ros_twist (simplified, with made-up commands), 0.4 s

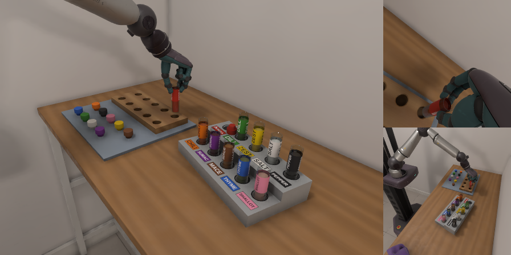R 666 215 128, -1 0 -100, 100 -1 -1, 18, tips 15 30 124, 23 63 125, 6 62 125, -10 42 56, -22 41 51. Base. Camera 184 -438 435, 57 67 -48, 77 -64 2

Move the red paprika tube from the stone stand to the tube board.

twist: {linear: {x: -0.001, y: -0.001, z: -0.008}, angular: {x: 0.00, y: 0.00, z: 0.00}}
gripper: {position: 0.003}
thumb: {thumb_x: 0.000, thumb_y: 0.000, thumb_z: 0.000}
index: {index_x: 0.000, index_y: 0.000, index_z: 0.000}
middle: {middle_x: 0.000, middle_y: 0.000, middle_z: 0.000}
ring: {ring_x: 0.000, ring_y: 0.000, ring_z: 0.000}
little: {little_x: 0.000, little_y: 0.000, little_z: 0.000}
cmd_vel: {linear: {x: 0.000, y: 0.000}, angular: {z: 0.000}}
